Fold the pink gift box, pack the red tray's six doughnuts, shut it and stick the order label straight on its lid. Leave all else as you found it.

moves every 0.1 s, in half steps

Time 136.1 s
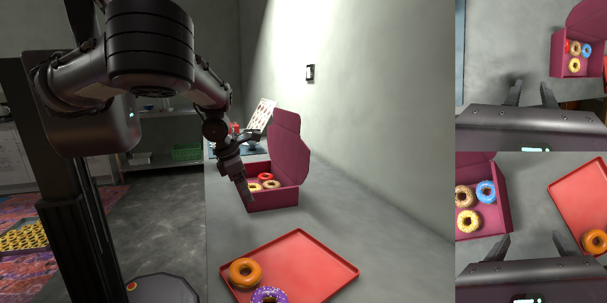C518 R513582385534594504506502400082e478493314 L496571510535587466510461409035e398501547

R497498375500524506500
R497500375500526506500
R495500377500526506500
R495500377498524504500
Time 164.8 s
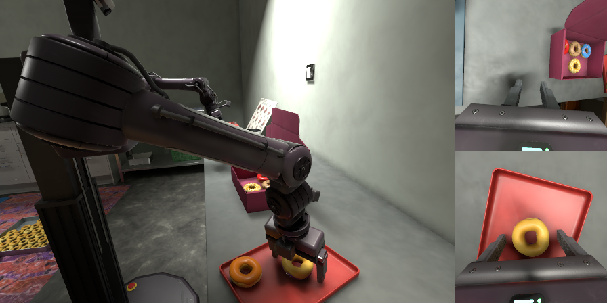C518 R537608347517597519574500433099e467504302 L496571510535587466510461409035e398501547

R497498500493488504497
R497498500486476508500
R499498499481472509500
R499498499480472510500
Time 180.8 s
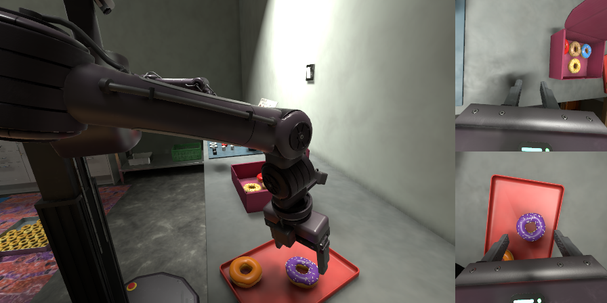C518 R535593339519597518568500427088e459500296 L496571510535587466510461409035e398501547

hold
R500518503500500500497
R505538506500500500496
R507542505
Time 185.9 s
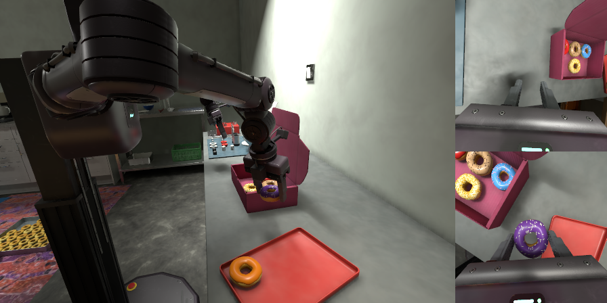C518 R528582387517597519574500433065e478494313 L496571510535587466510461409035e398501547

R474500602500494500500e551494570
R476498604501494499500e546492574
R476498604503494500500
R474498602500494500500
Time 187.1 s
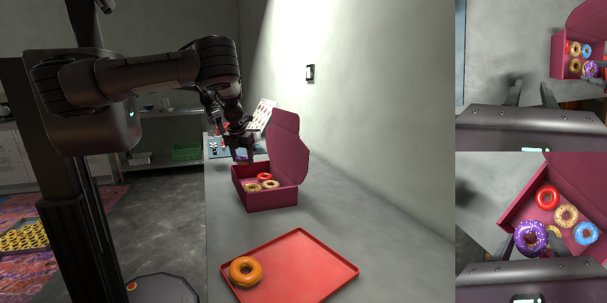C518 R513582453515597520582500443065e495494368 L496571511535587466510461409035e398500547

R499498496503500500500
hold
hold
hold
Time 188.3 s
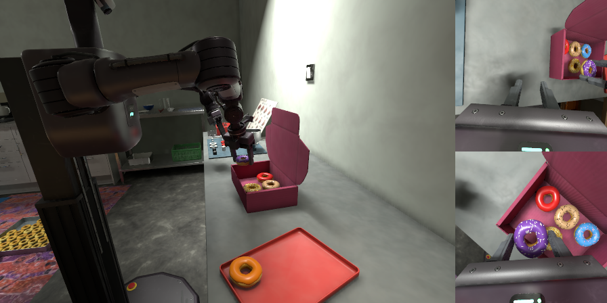C518 R514583453515597522582500443065e495496368 L496571510535587466510461409035e398500547

R508552517
R508554514
R505554509
R504550504
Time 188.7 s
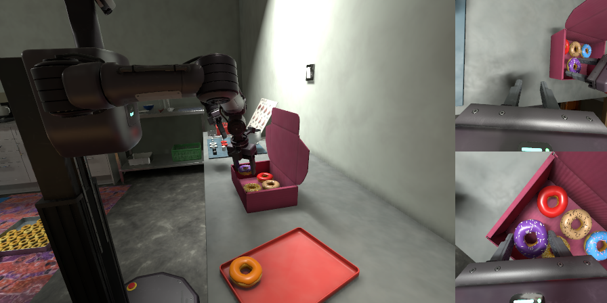C518 R516597457514597521582500443065e495503373 L496571510535587466510461409035e398500547

R503546503
R503540503
R501532501
R500524503501500499515
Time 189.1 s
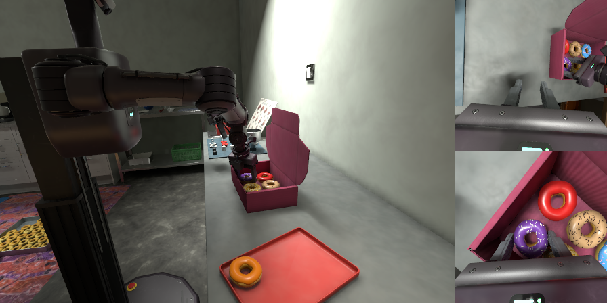C518 R517606458514597521582500443065e494508376 L496571510535587466510461409035e398500547

R500514500
hold
hold
hold
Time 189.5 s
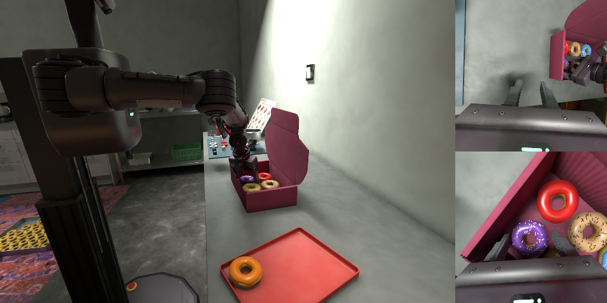C518 R518608459515596522582500443080e494510377 L496571510535587466510461409035e398500547

hold
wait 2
R493470493
R489440485
R488422481
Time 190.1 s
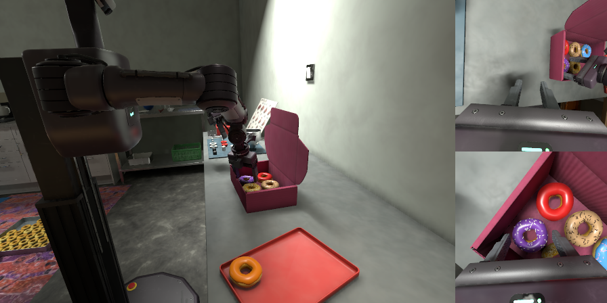C518 R517602457515596522582500443080e495506374 L496571510535587466510461409035e398500547

R485418478499502501500
R484418468499504501500
R485426454500508500500e502458455
R485454422500520500500e500468432
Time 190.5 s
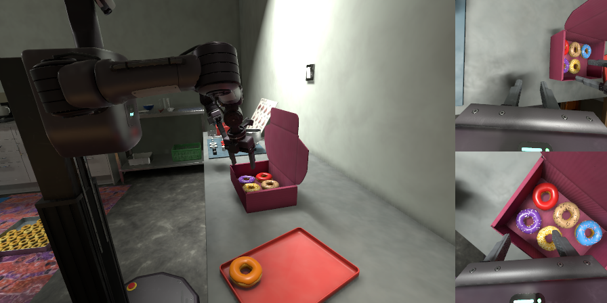C518 R514585450516596521580500440080e496496365 L496571510535587466510461409035e398501547

R485482392500532500500
R487498376500538500500
R485500375499538501500
R484500376499538501500
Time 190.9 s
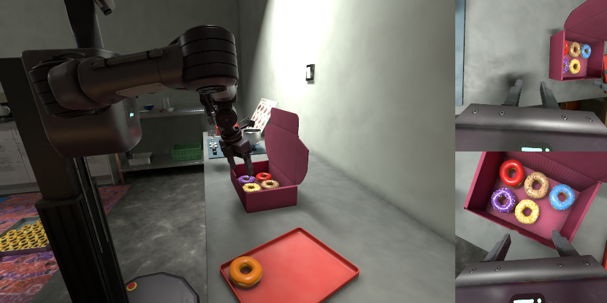C518 R510582425521596516561500421080e493495343 L496571510535587466510461409035e398501547

R484500376499538501500
R484502376499538501500
R485500375500538500500e450502407
R485500375500538500500e440500408
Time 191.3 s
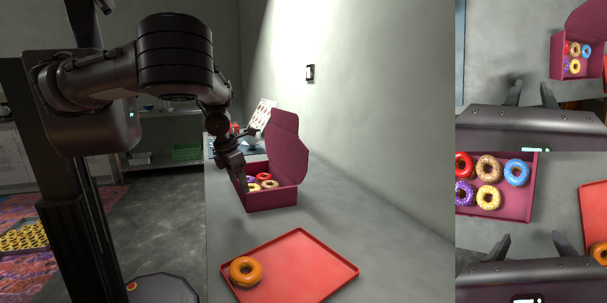C518 R507582398524597510535500407080e484495320 L496571510535587466510461409035e398501547

R485500375500538500500e431504414
R484500376499538501500
R484500376499538501500
R484500376500538500500
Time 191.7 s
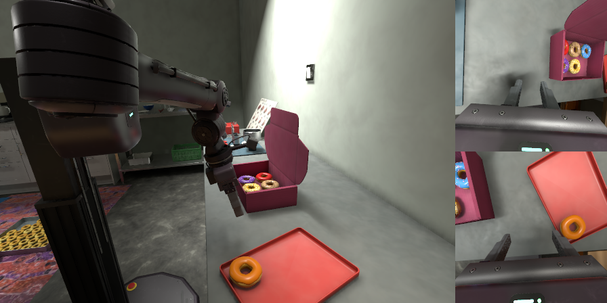C518 R504582374526597503510501401080e465498301 L496571510535587466510461409035e398501547

R484502379500538500500
R488510389497534500500
R492522409497528500500
R504544442500516500500
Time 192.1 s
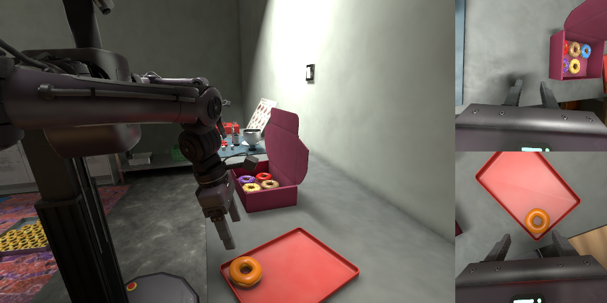C518 R501585346525597495481500402080e444502290 L495571510535587466510461409035e398501547

R512560475500506500500
R510542491
hold
hold
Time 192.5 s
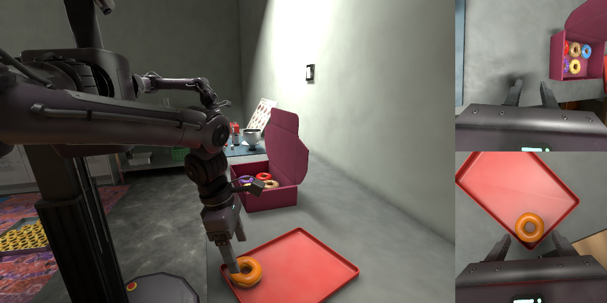C518 R503594343525597494478500402080e444503290 L496571510535588466510461409035e398501547

hold
hold
hold
R501500501
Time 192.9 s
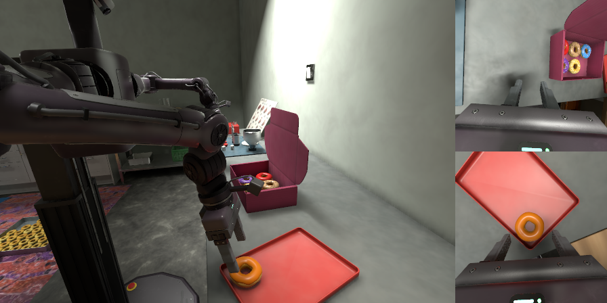C518 R503594343525597495478500402080e444503290 L496571510535587466510461409035e398501547

hold
hold
R497498500
hold
hold
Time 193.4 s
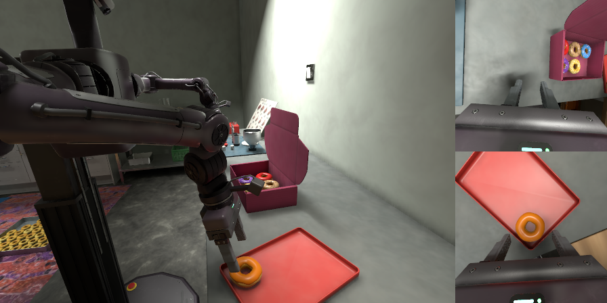C518 R503594343525597495478500402080e444503290 L496571510535587466510461409035e398501547

R504520499500504500500
R510540499500508500500
R510542499500508500500
R509536498500506500500
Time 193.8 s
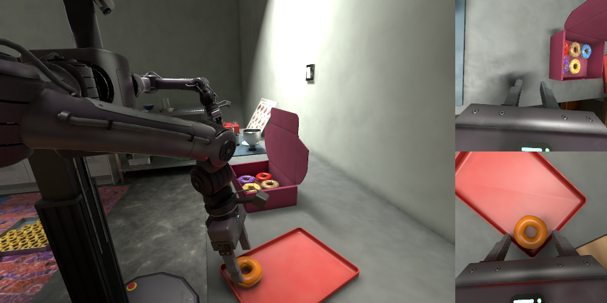C518 R506601343524597493473500404080e449504291 L496571510535587466510461409035e398501547

R506530497
R504524499500502500497e520500506
R504520499501500499496e515496508
R506518497500500497500
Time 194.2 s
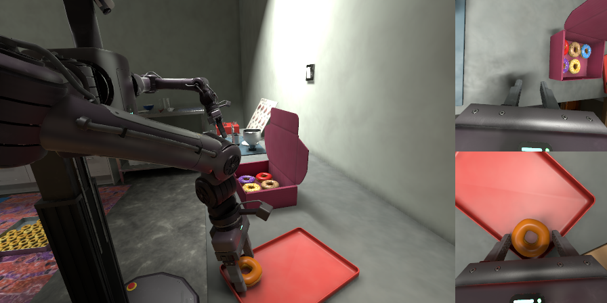C518 R507607343525597493472500404078e452504293 L496571510535587466510461409035e398500547

R501510499
R497504500500500500497
hold
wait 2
R499500499500500500497
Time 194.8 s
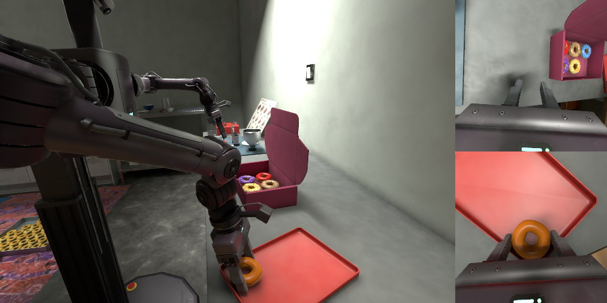C518 R507608343525597493472500404074e453504293 L496571510535587466510461409035e398501547

R499500499500500500496
R499500499500500500508
hold
R499500499500500500508
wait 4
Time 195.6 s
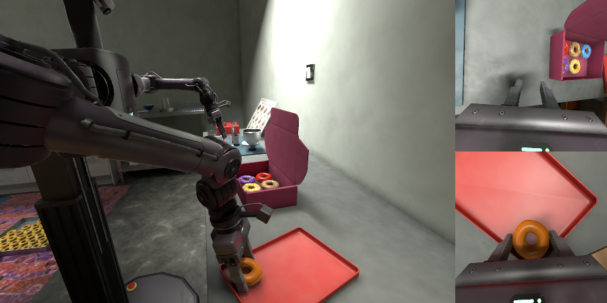C518 R507608342525597493472500404070e453504293 L496571510535587466510461409035e398501547

hold
hold
R497498500500500500508
R496500498
R499500499
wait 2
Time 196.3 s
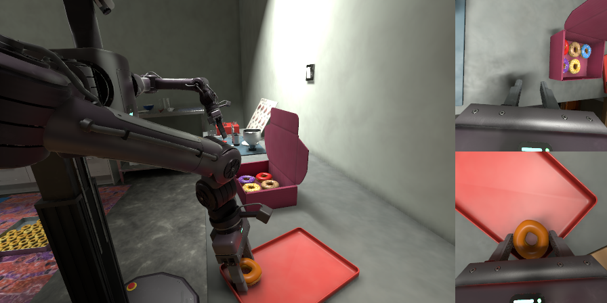C518 R507608342525597493472500404069e453504293 L496571510535587466510461409035e398501547

R499488499500500500508
R499472499
R497454500
R497440500
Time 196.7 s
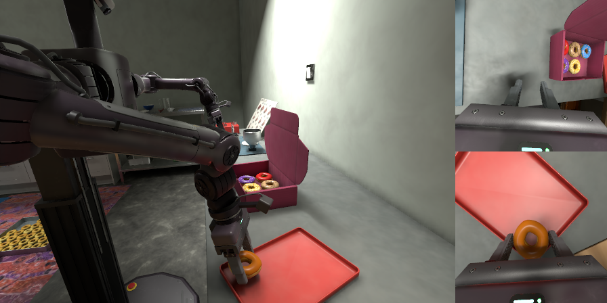C518 R507601342525597493472500404068e450503292 L496571510535587466510461409035e398501547

R499428501
R500424506
R502434520500500500500
R504450537499500499508
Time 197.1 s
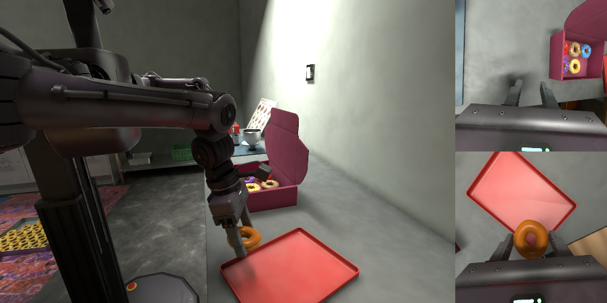C518 R508586345525596493472500404068e448502291 L495571510535587466510461409035e398501547

R509468563499498496500
R511484583
R510494594499498496500e595474562
R511498598499496496500e597464576
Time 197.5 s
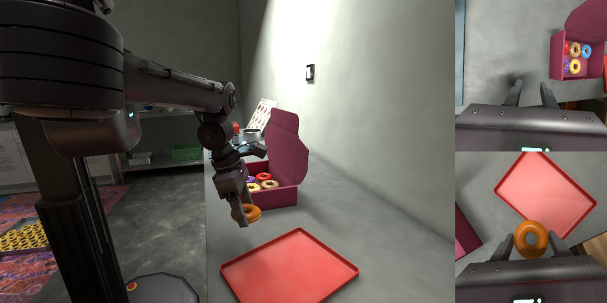C518 R510583364529595492474500403067e465497301 L496571510535588466510461409035e398501547

R511498598500496494500e590458589
R511498598500498494500e581460597
R511498598499498493500e572460608
R511498598500496494500e560466616
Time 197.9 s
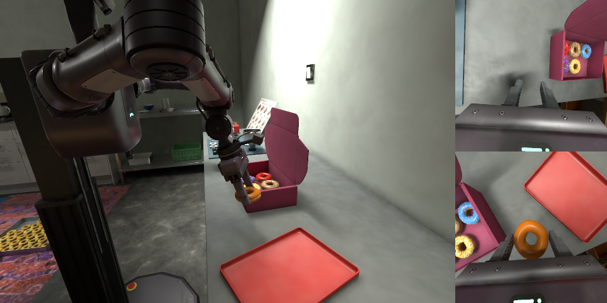C518 R513583383532594492475500403067e483488322 L496571510535587466510461409035e398501547

R510498597499496496500
R510498597500496494500e537482608
R510500597500498494500e526480614
R513498597499498493500e519492610
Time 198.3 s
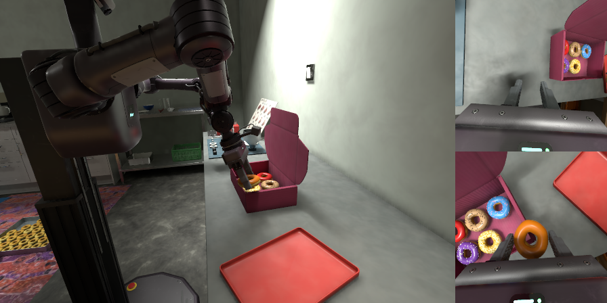C518 R517583408537593491478500403067e492483347 L496571510535587466510461409035e398501547

R513496597500496494500e513508602
R510498588500496494500e505508591
R505498553e500508557
hold
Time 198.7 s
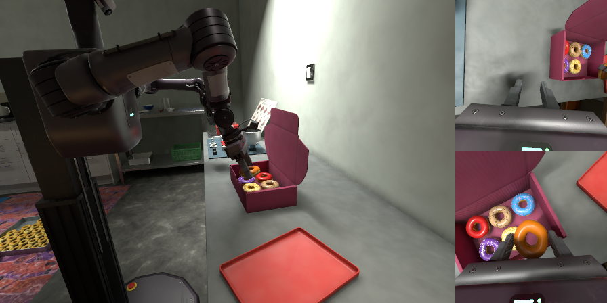C518 R519583424540591491479500402067e494484365 L496571511535587466510461409035e398501547

R499498496
hold
hold
hold
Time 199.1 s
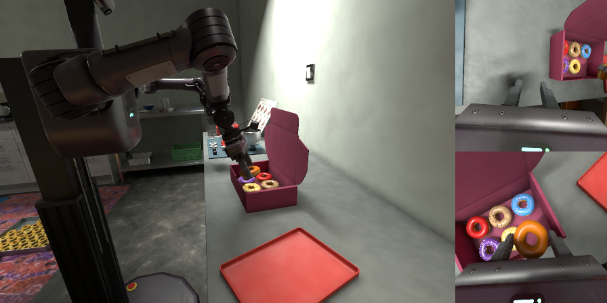C518 R519583424540591492480500402067e494484365 L496571510535587466510461409035e398501547

R503510497503514506500
R507522490504528510500
R509528489504532513500
R509528489507532513500
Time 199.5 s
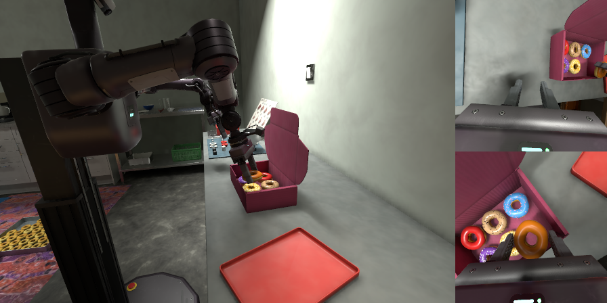C518 R521588423530594487460501408067e495488366 L496571510535587466510461409035e398501547

R507530490505530512500
R507534490504524510500
R507542493503516506500
R507550493503508503500
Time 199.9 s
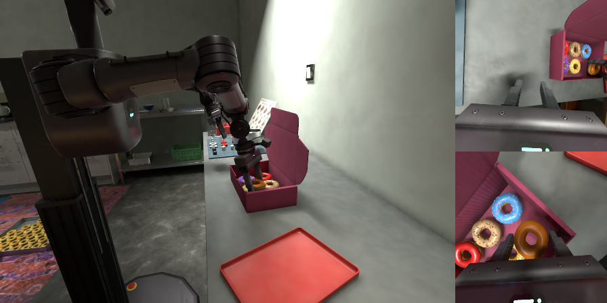C518 R523597421522597486446500416067e496495366 L496571510535587466510461409035e398501547

R506550492
R505546493501502499500
R503540494
R503530494500500500514
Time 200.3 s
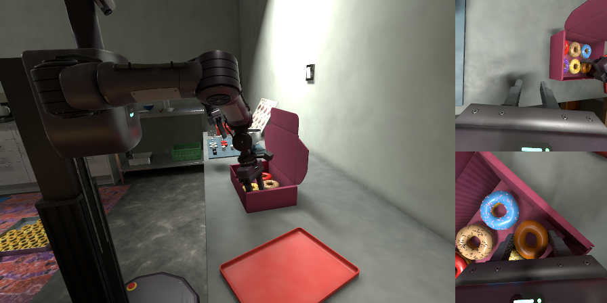C518 R524607420522597486445500416067e496502367 L496571510535587466510461409035e398501547

R500514497
R499504499
hold
hold
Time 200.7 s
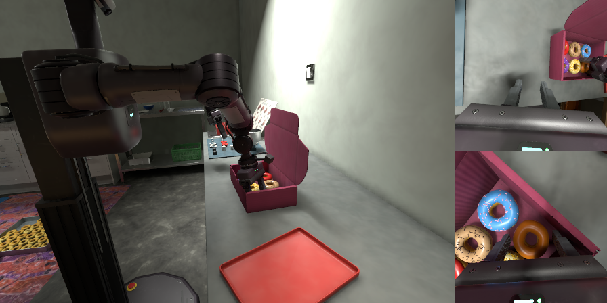C518 R525608420521597486445500416081e496503368 L496571510535587466510461409035e398501547

hold
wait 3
Re500496506
R497498497
R497498497
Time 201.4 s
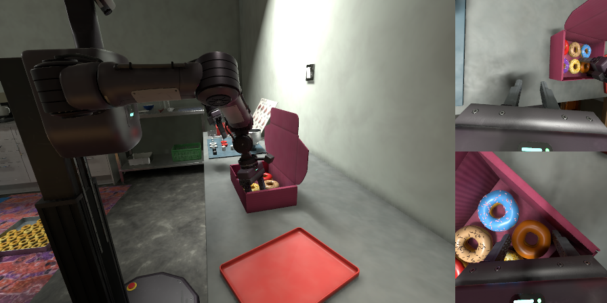C518 R525608420522597486445500416081e496502368 L496571510535587466510461409035e398501547

hold
hold
R493470501 L526478481505526493500
R486440505 L554460464509552486500
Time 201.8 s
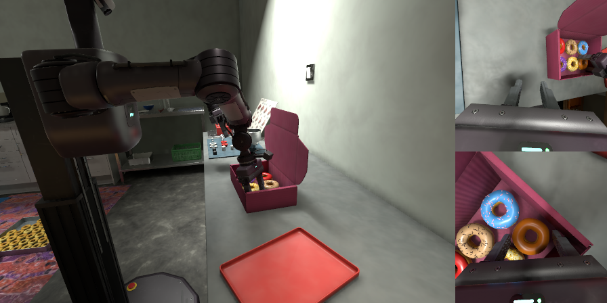C518 R524603421522597486445500416081e496501368 L500568508533587463496463407035e401500547

R483426508499498499500 L563454456511562482500
R483426508499492496500e494444505 L560456456511562482500
R484436506498478491500e491434508 L560454459511562482500e587460477
R487448504493462487497e491446502 L560456461509562483500e591456468
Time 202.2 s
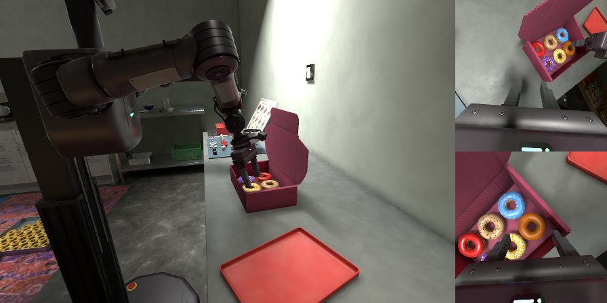C518 R520589423528595487456501410081e495489367 L514558499525586456448473419035e419493544

R493456498495452486500e491458487 L562458464509560483500e594462463
R503456489496448484500 L564466469511560482500
R517454474498444489500 L569476480511562482500
R528452463502438493490 L571486492511562482500
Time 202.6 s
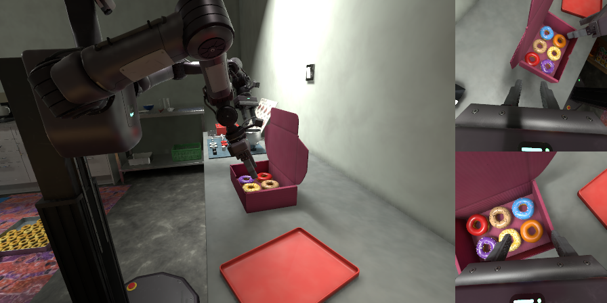C518 R523579419540592499497501400071e492479359 L529552494514587452414487451035e440485533

R536450453503434497500 L575492499509560483500
R538448446503432497493e461476378 L572496504509556483500
R540448446503428497500e456500378 L547494503508536488500
R541446444503426497494e454518388
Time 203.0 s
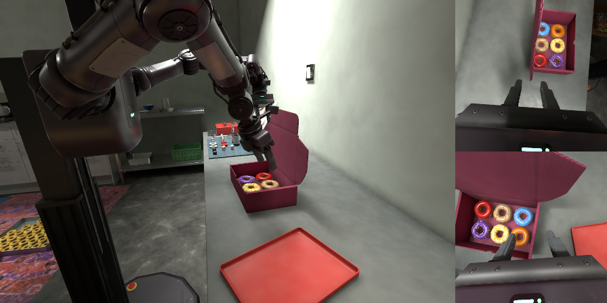C518 R532568408536591522549503413055e484475331 L542552494506588454402498482035e459480513

R539444442503428497500
R539444445503428497493
R542450448501426499500e482512468
R546454452501426499493e502516493 L499502501
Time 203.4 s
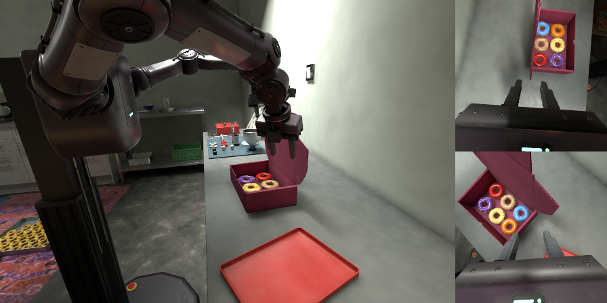C518 R541556395519590540588503452041e475477315 L541551495507588454402498481035e459480513

R554466470501428499500e525500534
R561478487501428499494e548486576
R563488507501432499500
R563494518503438497500
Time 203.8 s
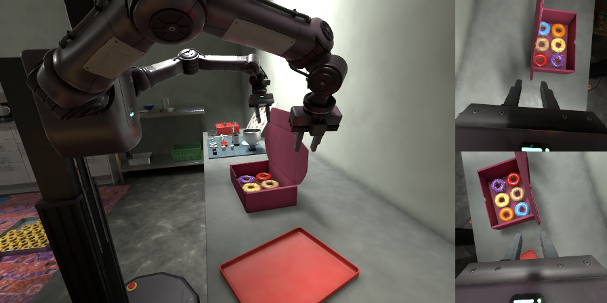C518 R556552393496589546600503503035e483475329 L542551495507589454402498481035e459480513

R550496519503452497500
R522494509501476499500
hold
hold
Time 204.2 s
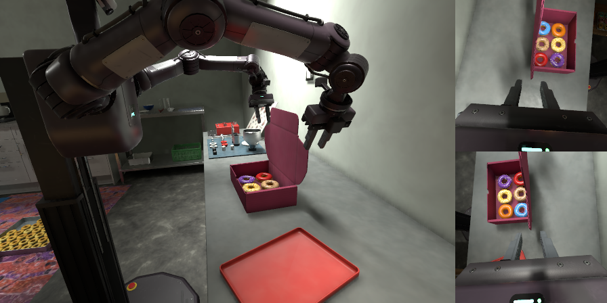C518 R561552396489588546598502520035e489476344 L542551495507588454402498481035e458480513

hold
hold
hold
R498502504 L494502500
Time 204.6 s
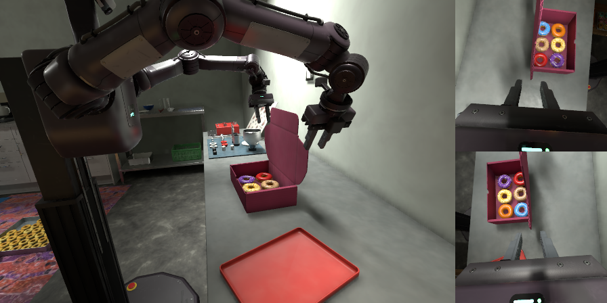C518 R561552395489588546598502519035e489476344 L542552495507588454402498481035e458480513

hold
hold
hold
hold
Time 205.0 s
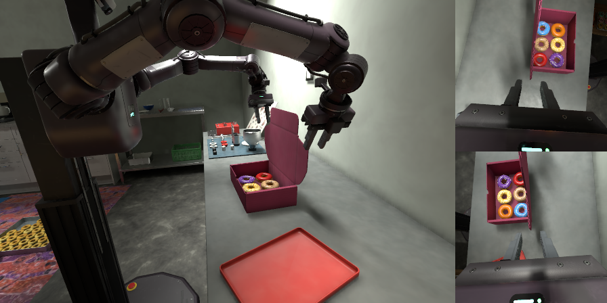C518 R561552396489588546598502519035e489476344 L541552495507588454402498481035e458480514

R493516507500504500497 L498516489500498500497
R488534516500508500500 L498534480500494500493
R488540519500506500500 L499540479500494500500
R491534519500506500500 L498538480500494500487
